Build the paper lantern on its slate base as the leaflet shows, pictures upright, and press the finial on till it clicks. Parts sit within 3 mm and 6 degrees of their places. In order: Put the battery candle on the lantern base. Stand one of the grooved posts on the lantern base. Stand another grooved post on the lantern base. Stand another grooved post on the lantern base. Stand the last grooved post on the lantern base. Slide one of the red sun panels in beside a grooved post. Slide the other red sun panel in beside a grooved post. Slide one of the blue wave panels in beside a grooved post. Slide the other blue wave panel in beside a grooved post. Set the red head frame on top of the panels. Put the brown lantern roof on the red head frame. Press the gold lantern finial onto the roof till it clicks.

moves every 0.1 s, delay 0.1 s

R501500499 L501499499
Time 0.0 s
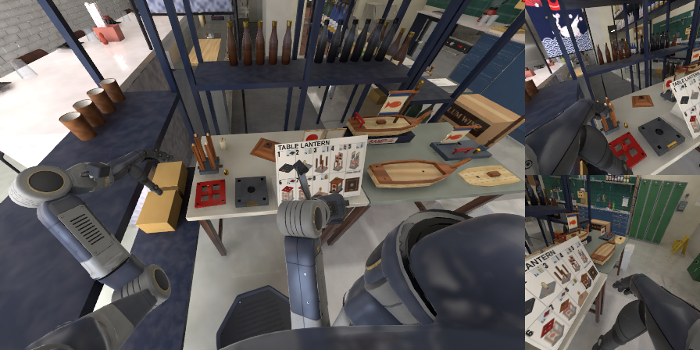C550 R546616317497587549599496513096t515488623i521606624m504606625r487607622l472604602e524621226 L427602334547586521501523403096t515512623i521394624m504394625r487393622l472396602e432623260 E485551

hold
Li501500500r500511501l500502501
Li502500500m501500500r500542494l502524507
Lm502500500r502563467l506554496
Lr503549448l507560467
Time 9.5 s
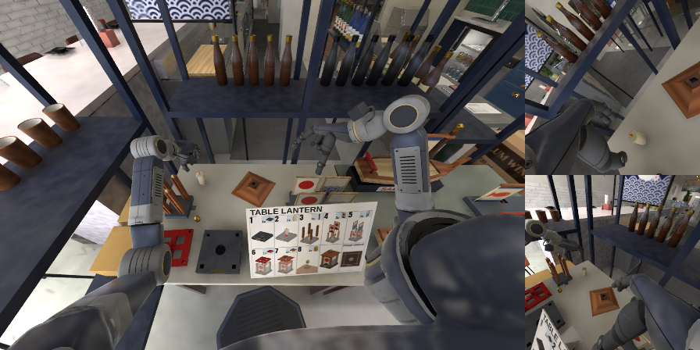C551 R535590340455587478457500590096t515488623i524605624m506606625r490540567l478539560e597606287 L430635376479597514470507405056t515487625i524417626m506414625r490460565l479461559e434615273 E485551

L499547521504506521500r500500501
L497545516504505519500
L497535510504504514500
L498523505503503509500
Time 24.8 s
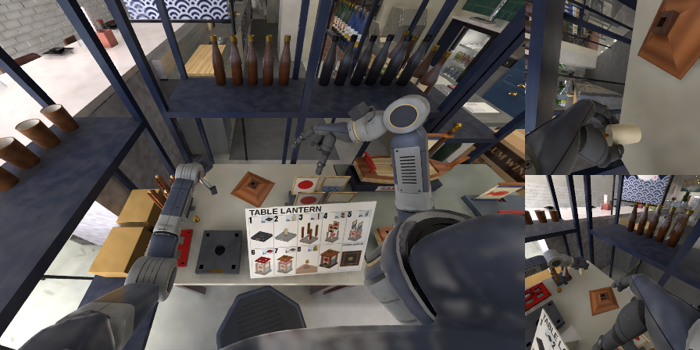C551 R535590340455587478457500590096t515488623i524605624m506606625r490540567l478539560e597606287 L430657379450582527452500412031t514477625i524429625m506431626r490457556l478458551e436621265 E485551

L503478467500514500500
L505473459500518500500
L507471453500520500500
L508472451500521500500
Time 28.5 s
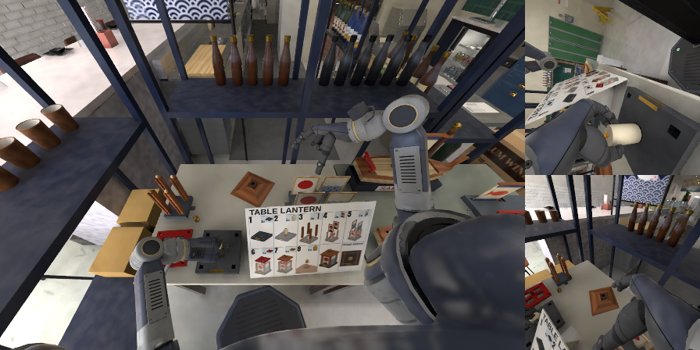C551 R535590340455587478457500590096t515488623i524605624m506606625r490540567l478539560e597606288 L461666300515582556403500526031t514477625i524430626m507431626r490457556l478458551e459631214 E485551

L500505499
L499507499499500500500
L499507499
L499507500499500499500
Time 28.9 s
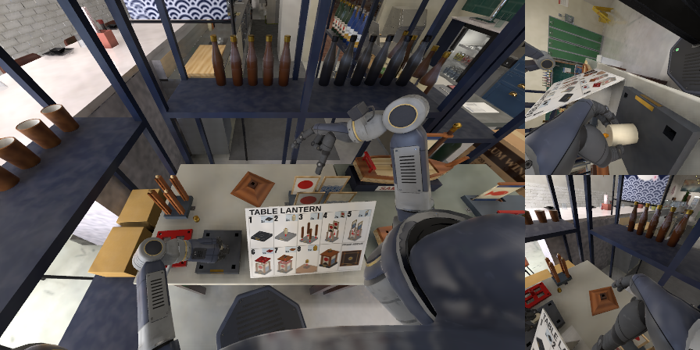C551 R535590340455587478457500590096t515488623i524605624m506606625r490540567l478539560e597606288 L461669300515582555403501526031t514477625i524430626m507431626r490457556l478458551e459631214 E485551

L499507500
L499504499499500499500
L499502499
L499502499
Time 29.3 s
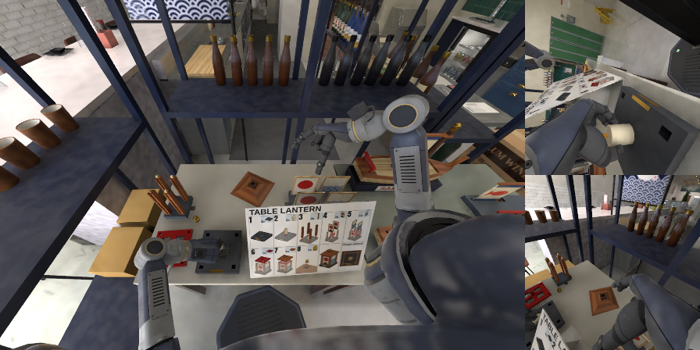C550 R535590340455587478457500590096t515488623i524605624m506606625r490540567l478539560e597606288 L460671300517583554403502526031t513477625i524430626m507431626r490457556l478458551e458631215 E485551

hold
Lt503491498m500504498
hold
Lt502493499i499505499m500503499
L499501499t501497500i500502500m500501500
L499500499t500501500i500499500m500499500
Lt500502500i500498500m500498500
Lt500503500i500497500m500497500
L499499499t500504500i500496500m500496500
L499497498t501509500i500491500m500489500r500500503l501502502
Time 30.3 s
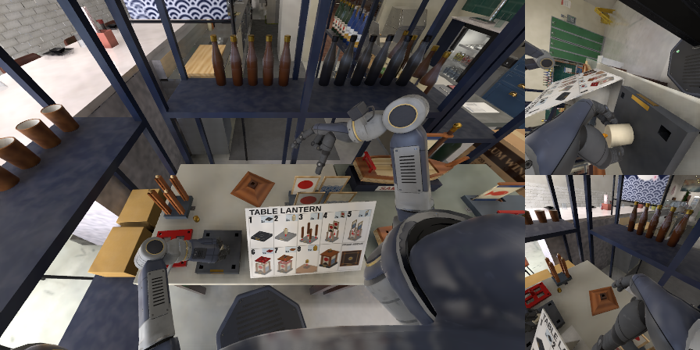C551 R535590340455587478457500590096t515488623i524605624m506606625r490540567l478539560e597606288 L460671300516583553403502526039t513481625i524426626m507427625r490457556l478458551e458631215 E485551

L499492497t501507500m500491500r500501504l500501503
L499486495r500502507l501502506
L498480493t501501500r500501504l500501504
L498478492r500500503l500500503
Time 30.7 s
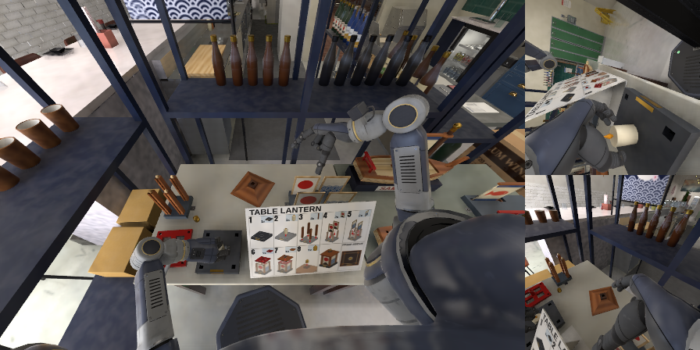C551 R535590340455587478457500590096t515488623i524605624m506606625r490540567l478539560e597606288 L460665299516583554403502526054t514488625i524419626m507419625r490459562l479461557e459631215 E485551

L498482493r500500502l500500502
L498488495r500500502
L499494497r500500502
Ll500500501
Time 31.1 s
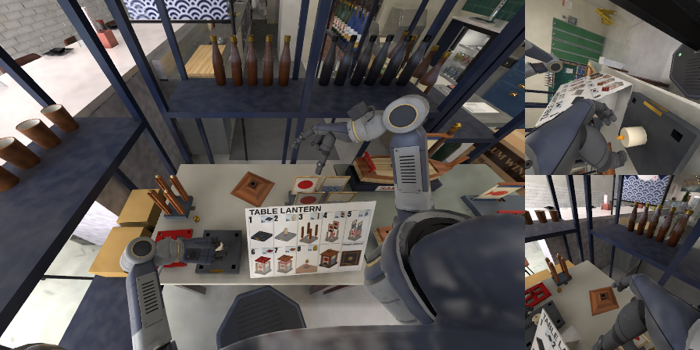C551 R535590340455587478457500590096t515488623i524605624m506606625r490540567l478539560e597606288 L459660297516583554403502526054t515488625i524419626m507418625r490459565l478461559e459631215 E485551

Lr500501501
hold
L499499499
R499494498e500495500 L499495499e501495502
R499486499e500487500 L500487499e501487501
R500479499e500480501 L500480499e500481501
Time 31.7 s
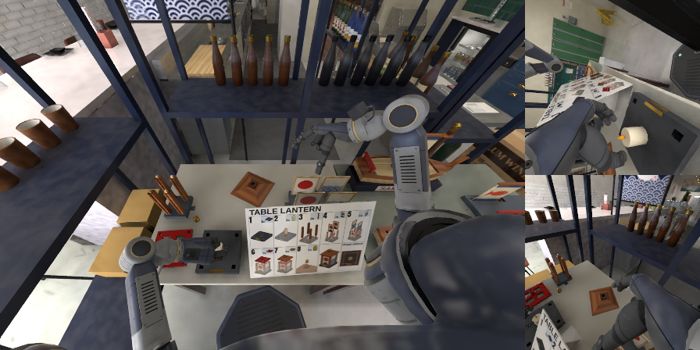C551 R534589340455587478457500590096t515488623i524605624m506606625r490540567l478539560e597605288 L459659297516583553403502526054t515488625i524419626m507418625r490460566l478460559e460630215 E485551

R500475498e501477502 L500475499e499480501
R499474498e501476503 L499474499e498480502
R499477499e500478502 L499477499e498480501
R499480499e500480500 L499481499e499480500
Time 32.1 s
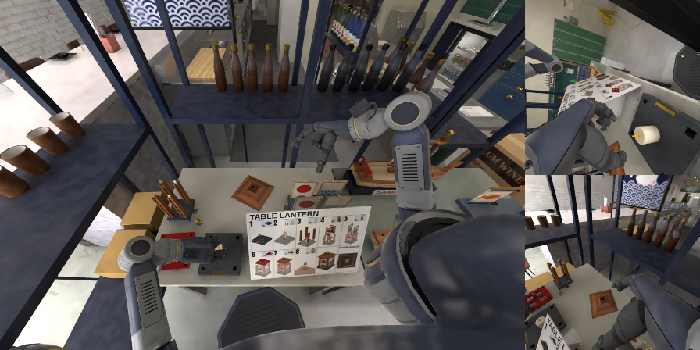C551 R535588340455587478457500590096t515488623i524605624m506606625r490540567l478539560e598603289 L459658297516583554403502526054t515488625i524419626m507418625r490460566l478460559e459630215 E485551

R499484498e499483497 L500484499e501480500
R499490498e498489496 L500491498e501484499
Le500493499
hold
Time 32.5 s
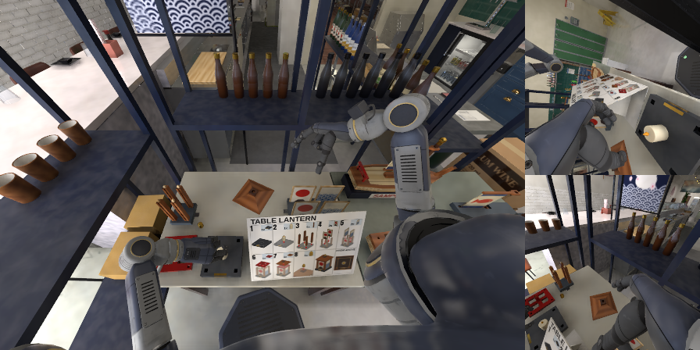C550 R534590340455586478457500590096t515488623i524605624m506606625r490540567l478539560e597606288 L459660297516583553403502526054t515488625i524419626m507418625r490460566l478460559e460631215 E485551

hold
R500499499
hold
E510507
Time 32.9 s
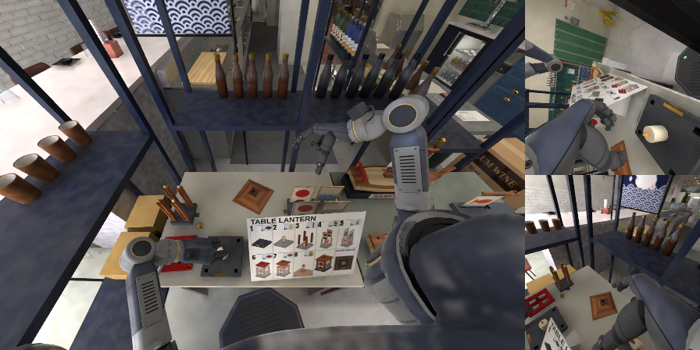C551 R535590340455587478457500590096t515488623i524605624m506606625r490540567l478539560e597606288 L459660297516583553403502526054t515488625i524419626m507418625r490460566l478460559e460631214 E485551

L500499499 E535524
E564544
E582557
E579554
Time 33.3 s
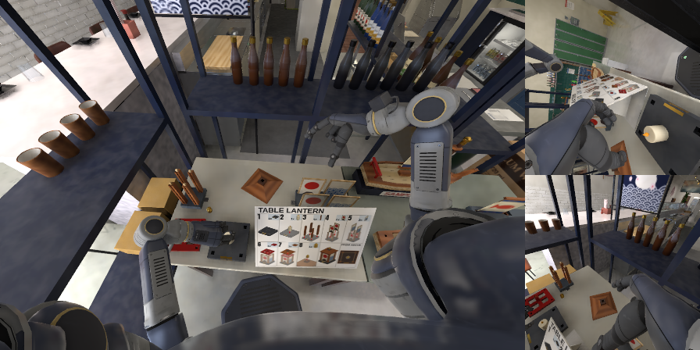C557 R553587335452587486473500596096t515488623i524605624m506606625r490540567l478539560e606604273 L471657305525583550409502542054t515488625i524419626m507418625r490460566l478460559e457629224 E494558

E554538
hold
hold
hold
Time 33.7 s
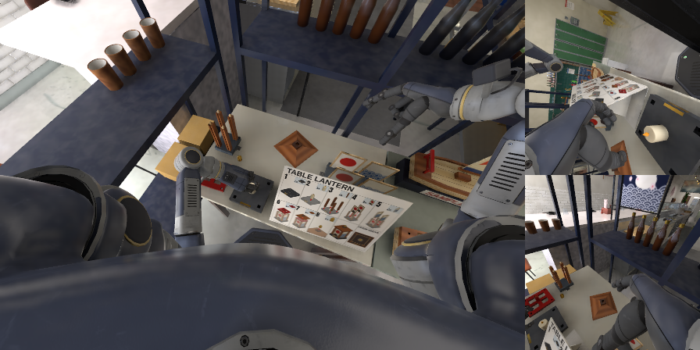C566 R575585324450587497495500600096t515488623i524605624m506606625r490540567l478539560e612601251 L489655313536583543421502561054t515488625i524419626m507418625r490460566l478460559e457626237 E507567

hold
hold
hold
L495492505500497500500t500497500i500503500m500504500
L491483511499492501500t500495500i500505500m500505500
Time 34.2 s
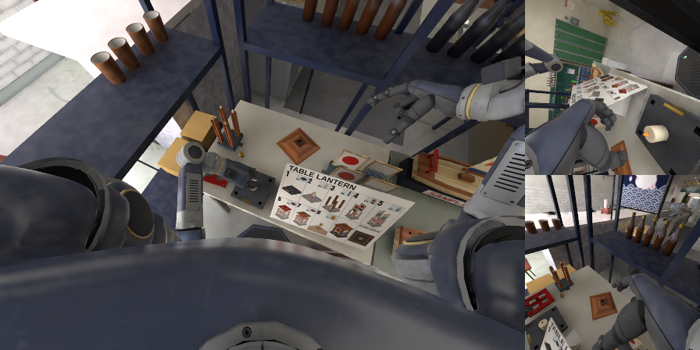C567 R575585324450587498496500600096t515488623i524605624m506606625r490540567l478539560e612601251 L488653315535583543420502561052t515487625i524419626m507419625r490460566l478460559e457626239 E508567

L486473518498488501500m500505500
L483466523498485501500t500496500i500506500m500505500
L481463526497482502500t500496500m500504500
L481462528497481502500t500499500i500501500m500501500
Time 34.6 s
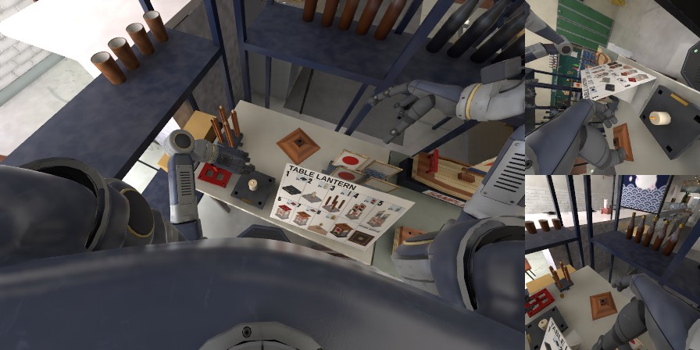C567 R575585324450587498496500600096t515488623i524605624m506606625r490540567l478539560e612601251 L481640324523585547409502541040t515482625i524427626m507426625r490460566l478460559e453627248 E508567

L481462529497480501500t500495499i500503499m500503499l501500500
L481462530497479501500t500498500i500501500m500501500
L482464531497479501500t500496500i500503500m500502500
L482465533496478500500t500500501i500499500m499500500
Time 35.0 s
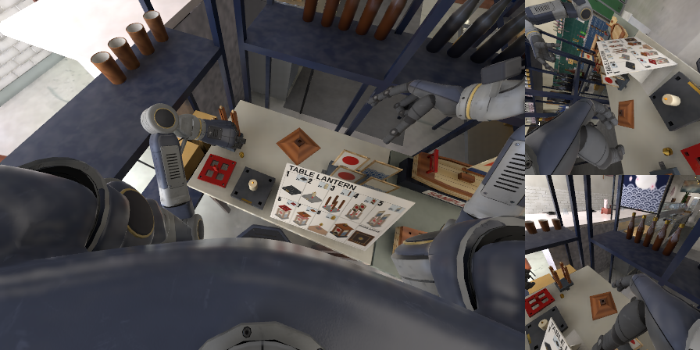C567 R575585324450587498496500600096t515488623i524605624m506606625r490540567l478539560e612601251 L473623338506588547401501511035t515478624i524428626m507428625r490460566l479460559e446627264 E508567

L482468535496477500500t500501500i500499500
L482472536496475500500t500501500m500499500
L482479535496474499500
L482486535496475499500
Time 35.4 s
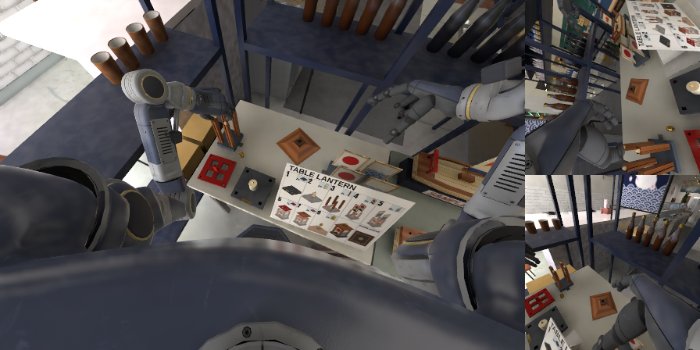C567 R575585324450587498496500600096t515488623i524605624m506606625r490540567l478539560e612601250 L464611354491591540403501474036t515479625i524428626m506428625r490460566l479460559e440621281 E508567

L483493534497475499500
L484501532497475498500e497492514
L485512528497475498500
L486522525497474498500
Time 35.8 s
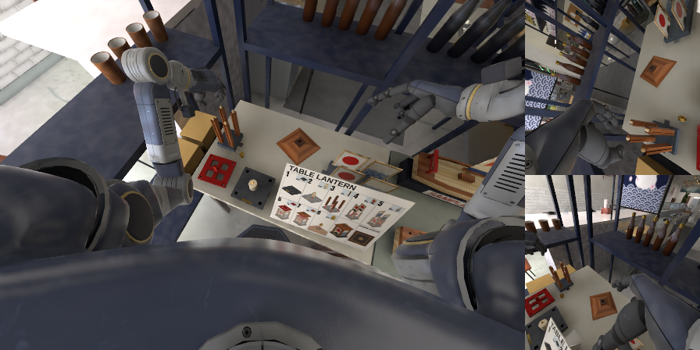C567 R575585323450587498496500600096t515488623i524605624m506606625r490540567l478539560e612601250 L457612368480594528420501440036t515479625i524428626m506427625r490460566l479460559e439618288 E508567

L488534521497475497500
L489543517497476497500
L491548513498477497500
L492548510498479498500
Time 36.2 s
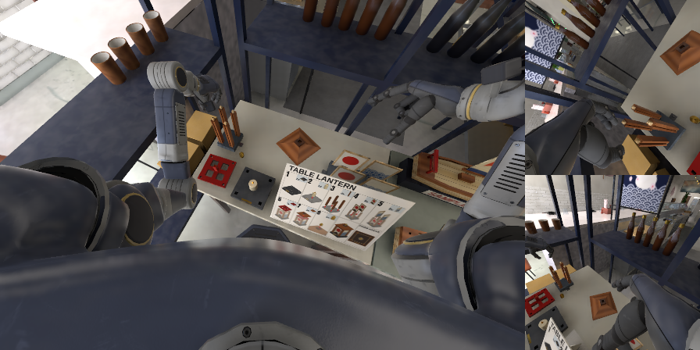C567 R575585323450587498496500600096t515488623i524605624m506606625r490540567l478539560e612601250 L452629376476596515448500415036t515479625i524428626m506427625r490460566l479460559e443621284 E508567

L493543506499486499500
L495537503500493499500
L496532500
L496526499
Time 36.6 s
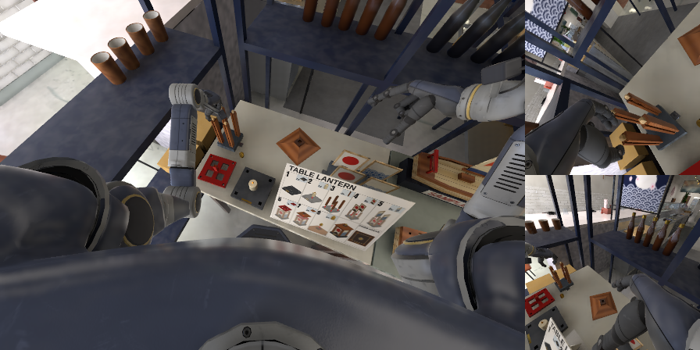C567 R575585323450587498496500600096t515488623i524605624m506606625r490540567l478539560e612601250 L450646379476597510461500408036t515479625i524428626m506427625r490460566l479460559e445623279 E508567

L497519499
L498514499
L499507499
L499503499
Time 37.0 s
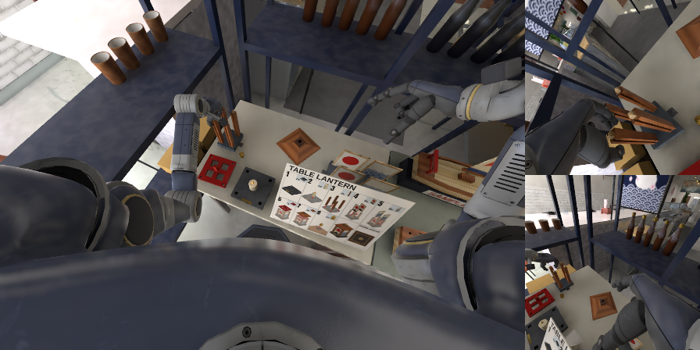C567 R575585323450587498496500600096t515488623i524605624m506606625r490540567l478539560e612601250 L449652379476597510460500408036t515479625i524428626m506427625r490460566l479460559e445624277 E508567

hold
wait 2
Lt500494500i500506500m500505500
hold
Lt500494500i500506500m500505500
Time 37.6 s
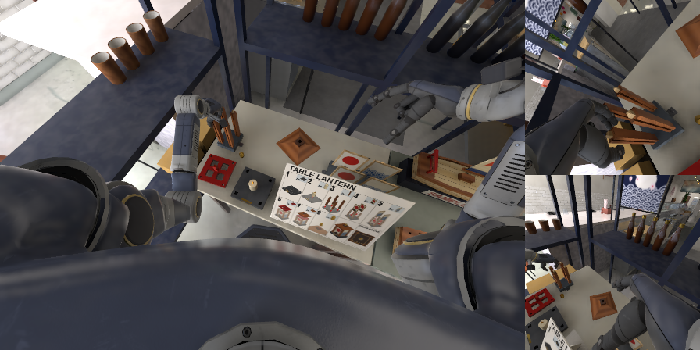C567 R575585323450587498496500600096t515488623i524605624m506606625r490540567l478539560e612601250 L449652379476597510460500408030t515476625i524431626m506430625r490460566l479460559e445624277 E508567

Lt500495500i500506500m500505500
Lt500495500i500506500m500505500
Lt500495500i500506500m500505500
Lt500500499i500501500m500505500
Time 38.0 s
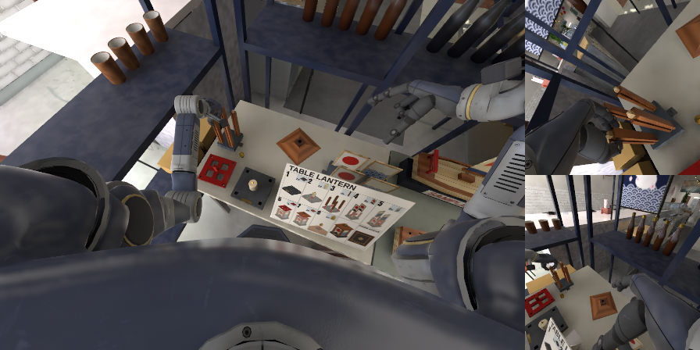C567 R575585323450587498496500600096t515488623i524605624m506606625r490540567l478539560e612601250 L449652379476597510460500408018t515470625i524438626m506436625r490460566l479460559e445624277 E508567

Lt500498499i500502499m500501500
Lt500493498i500504499m500501499
Lt501489498i499505499m500502499r500500497l500500497
L500494499t501490498
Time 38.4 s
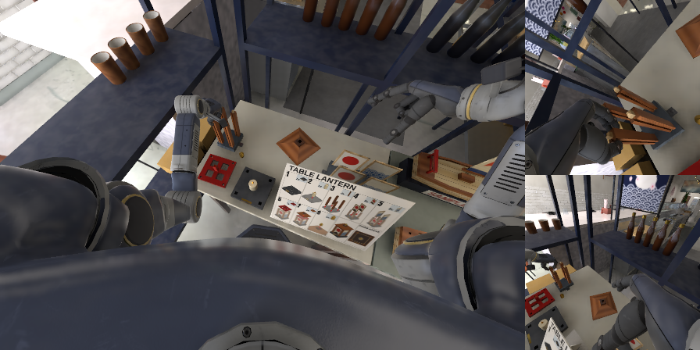C567 R575585323450587498496500600096t515488623i524605624m506606625r490540567l478539560e612601250 L449652379476597510460500408016t515470624i524439626m506438625r490460566l479460559e445624277 E508567

L500486499r500500497
L500479497500502500500t501492498i499506498m500503498r500500497l500500498
L501474494500505500500l501499498
L503473485500511500500r500500497l501499498
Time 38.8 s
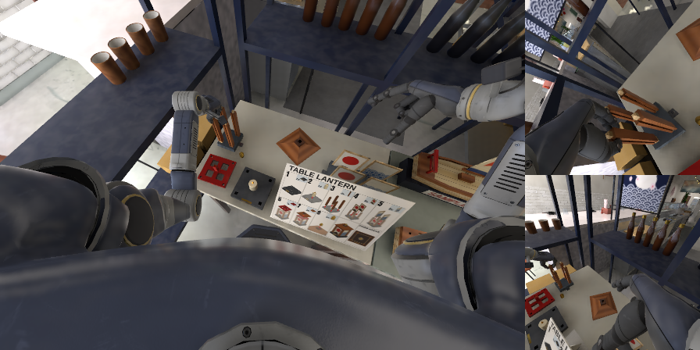C567 R575585323450587498496500600096t515488623i524605624m506606625r490540567l478539560e612601250 L449646378476597511458500409015t515469625i524439626m507438625r490460561l479460555e444623278 E508567

L508473471500519500500r500499498l500499498
L512476460499523500500
L514480453499525500500
L517484451499525500500r500499498l500500499
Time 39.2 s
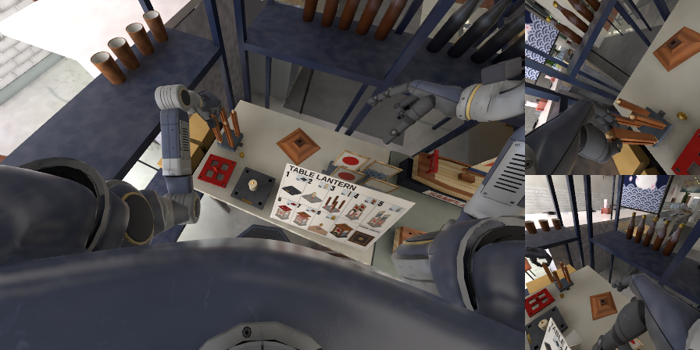C567 R575585323450587498496500600096t515488623i524605624m506606625r490540567l478539560e612601250 L454635365480596517434500425015t515469625i524439626m507438625r490459559l479459553e444625272 E508567

L521487452499525500500
L526489454499524500500
L530492456499523499500
L534495458499521499500
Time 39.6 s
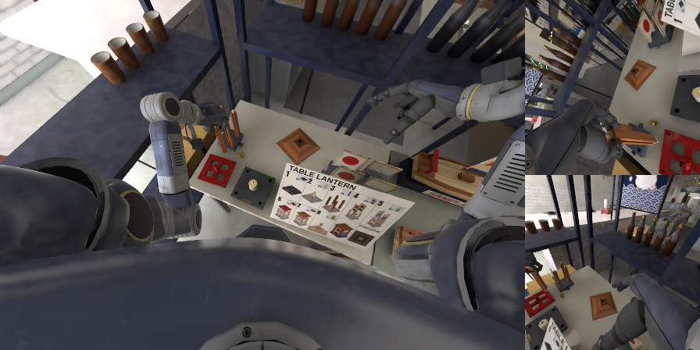C567 R575585324450587498496500600096t515488623i524605624m506606625r490540567l478539560e612601251 L464629345487596524412500453015t515469625i524439626m507438625r490459557l478459552e447627264 E508567

L537496460499520500500
L539497462499520500500
L539498463499519500500
L538499463500519500500
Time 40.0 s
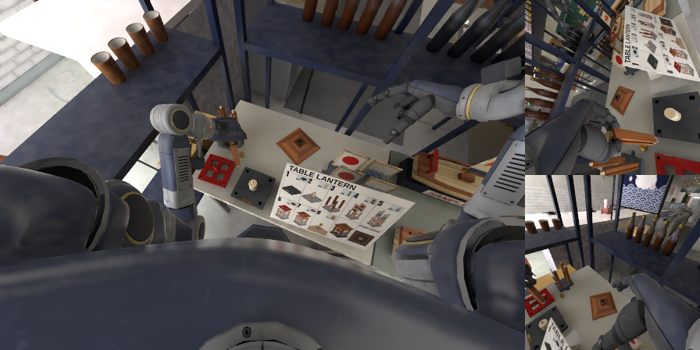C567 R575585324450587498496500600096t515488623i524605624m506606625r490540567l478539560e612601251 L481627329495596526402499482015t515469625i524439626m507438625r490459557l478459552e449627258 E508567

L536500462500520499500
L531505460499521499500
L523512457499522500500
L514519456500522500500
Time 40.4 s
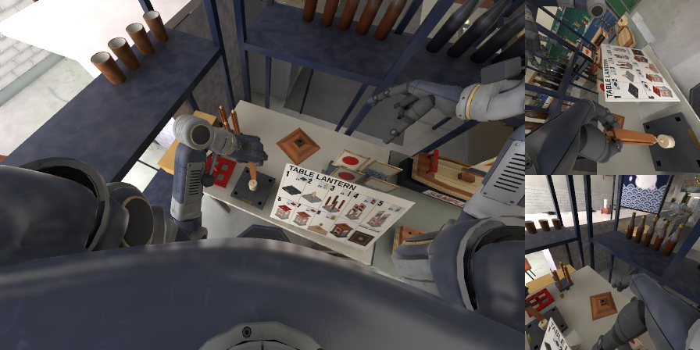C567 R575585324450587498496500600096t515488623i524605624m506606625r490540567l478539560e612601251 L496629312503597526401499513015t515469625i524439626m507438625r490459557l478459552e450628250 E508567

L505524459500520499500
L499525469499515499500
L498525484499508500500
L499521495500503500500
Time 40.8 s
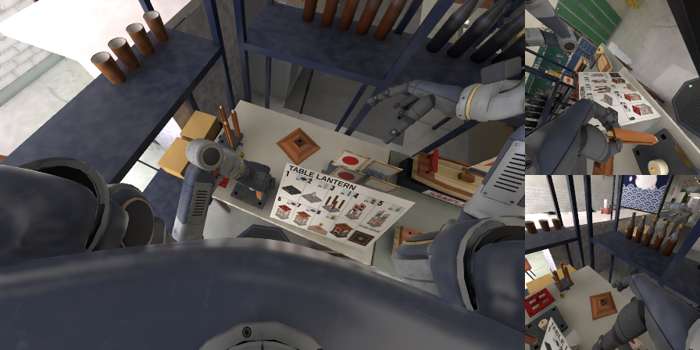C567 R575585324450587498496500600096t515488623i524605624m506606625r490540567l478539560e612601251 L499639297510597524408500539015t515469625i524439626m507438625r490459557l478459552e452625234 E508567

L499514499
L499507500
L498503499
hold
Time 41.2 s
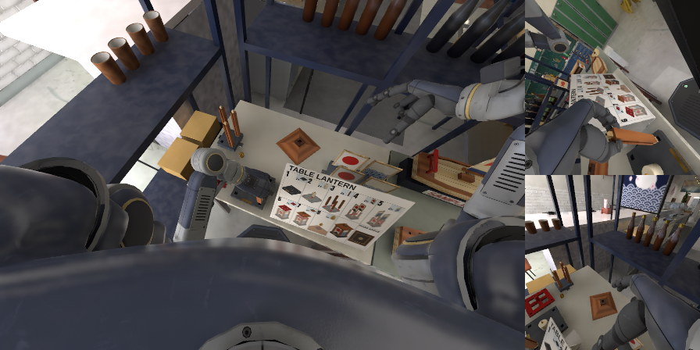C567 R575585324450587498496500600096t515488623i524605624m506606625r490540567l478539560e612601251 L499645296510597524408500540015t515469625i524439626m507438625r490459557l478459552e453624231 E508567

hold
hold
hold
L499501497
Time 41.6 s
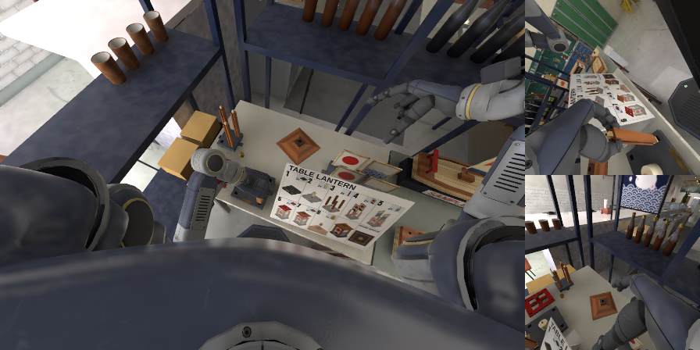C567 R575585324450587498496500600096t515488623i524605624m506606625r490540567l478539560e612601251 L499645296510597524408500540015t515469625i524439626m507438625r490459557l478459552e453624231 E508567

L499503495e504498493
L499503496e504498494
L499503498
L499505499
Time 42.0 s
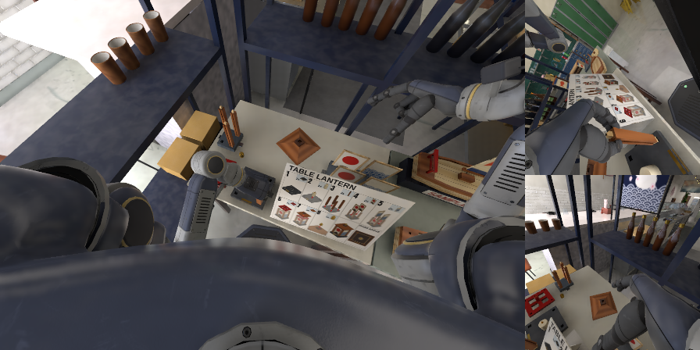C567 R575585324450587498496500600096t515488623i524605624m506606625r490540567l478539560e612601251 L499646295510596524408500540015t515469625i524439626m507438625r490459557l478459552e454623229 E508567

L499506499
L499506501499499500500
L500507502498498500500
L500507503498498500500
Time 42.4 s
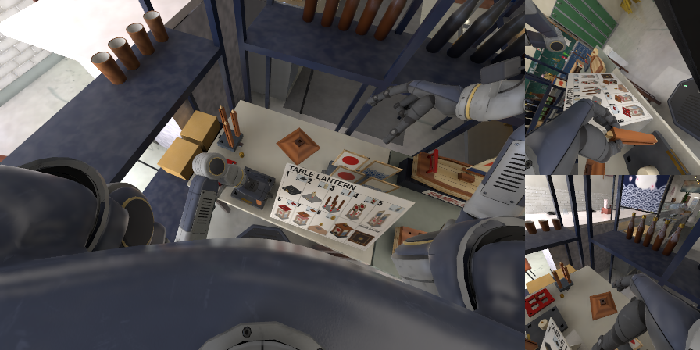C567 R575585324450587498496500600096t515488623i524605624m506606625r490540567l478539560e612601251 L499649296510597523408500539015t515469625i524439626m507438625r490459557l478459552e454623229 E508567

L500507502499498500500
L499504501499499500500
L499502500
hold
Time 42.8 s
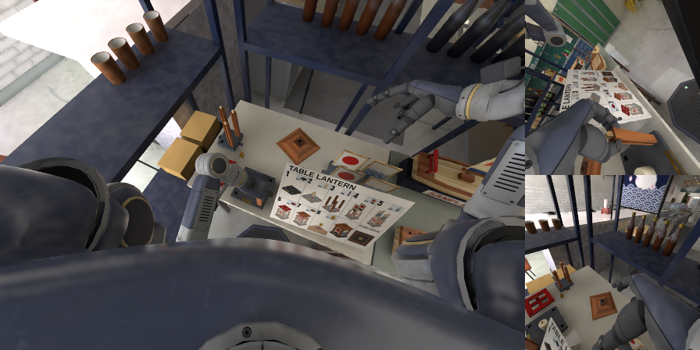C567 R575585324450587498496500600096t515488623i524605624m506606625r490540567l478539560e612601251 L499651297509597521407501537015t515469625i524439626m507438625r490459557l478459552e454624229 E508567

hold
L499499499t502494499i500504499m499502500r500499500
Lt501498500i500501500m500501500
L499499499t500501500i500499500m500499500r500501500
Lt500502500i499498500m500498500r500501500
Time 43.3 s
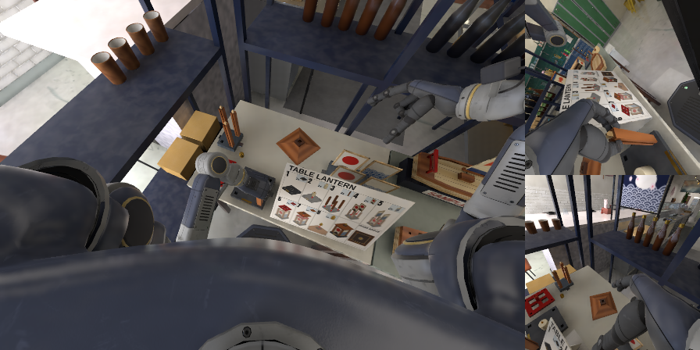C567 R575585324450587498496500600096t515488623i524605624m506606625r490540567l478539560e612601251 L499651296509597521407501537018t515471625i524438626m507437625r490459558l478459552e454624229 E508567

L499499499t500503500i500497500m500496500
L499496499t500504500i500496500m500496500
L498487498t500508500i500491500m500492500r500500502l501501502
L498478498500499500500t500506499m500494500r499499504l501502503
L497470503500496500500r500501505l500501505
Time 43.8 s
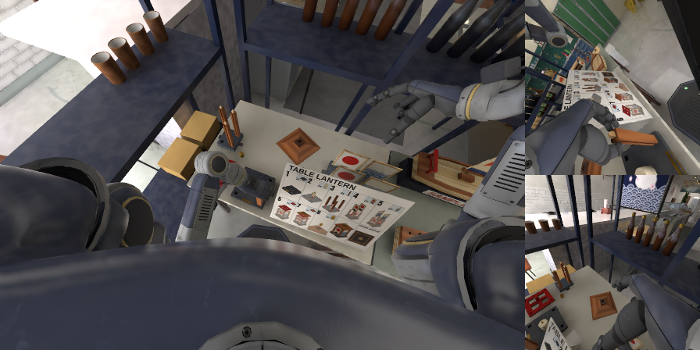C567 R575585324450587498496500600096t515488623i524605624m506606625r490540567l478539560e612601251 L499647296509597521407501537031t515477625i524430626m507430625r490459559l479460554e453624231 E508567

L497465511499493500500r500501504
L496464525498486501500r500502503l500500503
L495466537497480501500r500500502
L493469544496478500500i500500499r500500502
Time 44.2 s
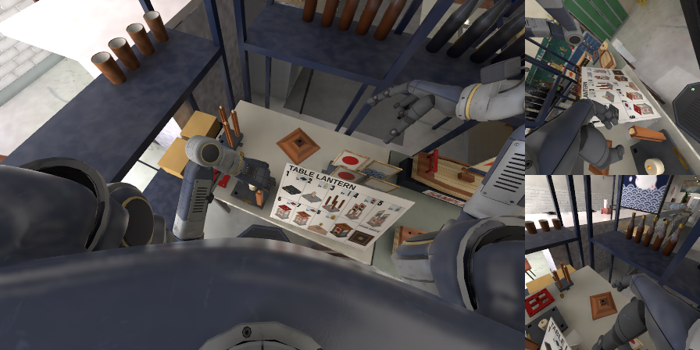C567 R575585324450587498496500600096t515488623i524605624m506606625r490540567l478539560e612601251 L498632304504598520402500521036t515479624i524428626m507428625r490460564l478461558e450628250 E508567

L491472546496478499500l500500501
L488474546497479500500
L486477546498480500500
L484480547498480499500
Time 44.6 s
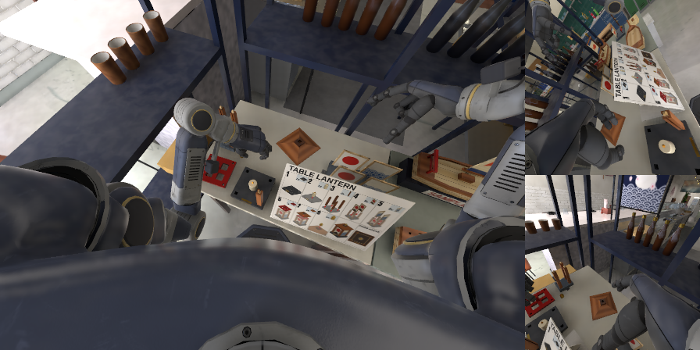C567 R575585324450587498496500600096t515488623i524605624m506606625r490540567l478539560e612601250 L494622322499599516400500493036t515479624i524428625m507428625r490460565l478461559e447626268 E508567

L483482549498480499500
L481486550498481499500
L480491550498481499500
L479496550498481499500
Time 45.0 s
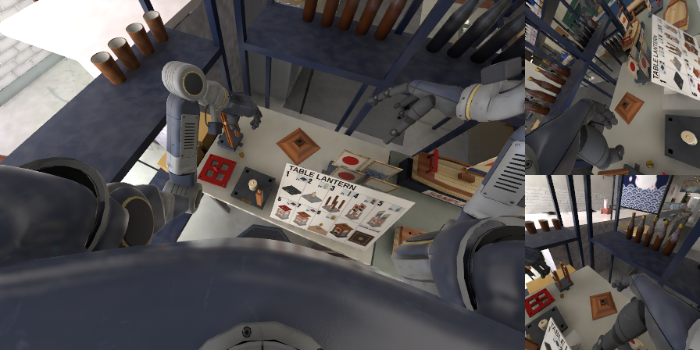C567 R575585324450587498496500600096t515488623i524605624m506606625r490540567l478539560e612601250 L486614347496599510408500460036t515479624i524428625m507428625r490460566l478461559e444619289 E508567

L479501549498481499500
L479508549499480499500e494489515
L479515547499479498500
L481525543499478498500
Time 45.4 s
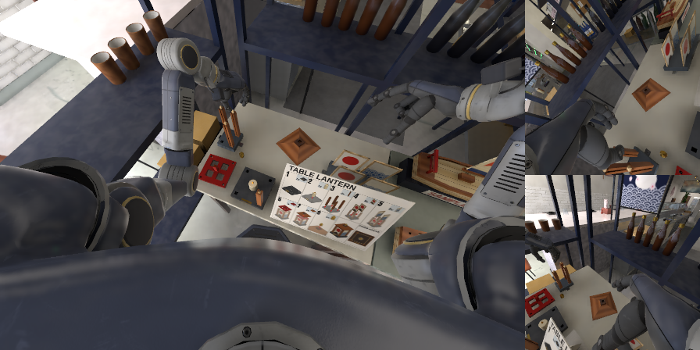C567 R575585323450587498496500600096t515488623i524605624m506606625r490540567l478539560e612601250 L477615369496600505425500434036t515479624i524428625m507428625r490460566l478461559e442614296 E508567

L484534538499478498500
L487541532499478498500
L490544526499479498500
L493543517500485499500
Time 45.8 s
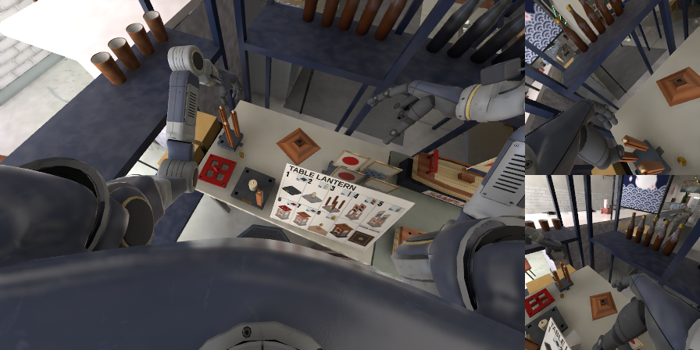C567 R575585323450587498496500600096t515488623i524605624m506606625r490540567l478539560e612601250 L471631385499600500451500413036t515479624i524428625m507428625r490460566l478461559e444614296 E508567

L496539509501492500500
L498534502501497500500
L499529499
L499522498
